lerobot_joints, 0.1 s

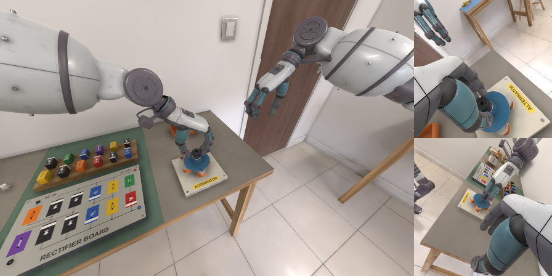R joints 116 75 -64 102 124 -90 -59, 618 -392 181, 0 0 -100, -2 100 0, 60, tips 21 18 153, 30 98 155, 5 99 154. L joints 153 27 -116 114 123 -35 -23, 590 -111 98, -1 1 -100, 3 100 1, 35, tips 22 -30 153, 30 -85 154, 6 -86 154. Torso joints 291. Base. Head -20 39. Camera 255 -29 432, 73 -27 -63, -35 -94 0
{"right_j1.pos": 116.4, "right_j2.pos": 75.1, "right_j3.pos": -63.6, "right_j4.pos": 102.3, "right_j5.pos": 124.3, "right_j6.pos": -89.7, "right_j7.pos": -59.4, "right_grip.pos": 51, "right_thumb_x.pos": 21.4, "right_thumb_y.pos": 17.7, "right_thumb_z.pos": 153.0, "right_index_x.pos": 30.1, "right_index_y.pos": 98.0, "right_index_z.pos": 154.7, "right_middle_x.pos": 5.3, "right_middle_y.pos": 98.6, "right_middle_z.pos": 154.0, "left_j1.pos": 152.9, "left_j2.pos": 27.3, "left_j3.pos": -116.2, "left_j4.pos": 114.0, "left_j5.pos": 123.0, "left_j6.pos": -34.6, "left_j7.pos": -23.3, "left_grip.pos": 29, "left_thumb_x.pos": 21.6, "left_thumb_y.pos": -30.3, "left_thumb_z.pos": 153.1, "left_index_x.pos": 29.7, "left_index_y.pos": -85.4, "left_index_z.pos": 154.2, "left_middle_x.pos": 5.6, "left_middle_y.pos": -85.8, "left_middle_z.pos": 154.0, "t1.pos": 291.0, "forward.pos": 0.0, "left.pos": 0.0, "turn_left.pos": 0.0, "pan.pos": -20.3, "tilt.pos": 38.8}

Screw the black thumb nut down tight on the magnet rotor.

{"right_j1.pos": 116.5, "right_j2.pos": 75.0, "right_j3.pos": -63.6, "right_j4.pos": 102.3, "right_j5.pos": 124.3, "right_j6.pos": -89.8, "right_j7.pos": -59.3, "right_grip.pos": 51, "right_thumb_x.pos": 21.0, "right_thumb_y.pos": 17.7, "right_thumb_z.pos": 153.0, "right_index_x.pos": 30.1, "right_index_y.pos": 97.8, "right_index_z.pos": 154.7, "right_middle_x.pos": 5.4, "right_middle_y.pos": 98.7, "right_middle_z.pos": 153.9, "left_j1.pos": 161.4, "left_j2.pos": 24.5, "left_j3.pos": -125.0, "left_j4.pos": 118.1, "left_j5.pos": 116.6, "left_j6.pos": -23.5, "left_j7.pos": -5.4, "left_grip.pos": 29, "left_thumb_x.pos": 21.4, "left_thumb_y.pos": -30.5, "left_thumb_z.pos": 153.1, "left_index_x.pos": 29.6, "left_index_y.pos": -84.7, "left_index_z.pos": 154.1, "left_middle_x.pos": 5.6, "left_middle_y.pos": -85.7, "left_middle_z.pos": 154.0, "t1.pos": 290.7, "forward.pos": 0.0, "left.pos": 0.1, "turn_left.pos": 0.0, "pan.pos": -20.3, "tilt.pos": 38.8}
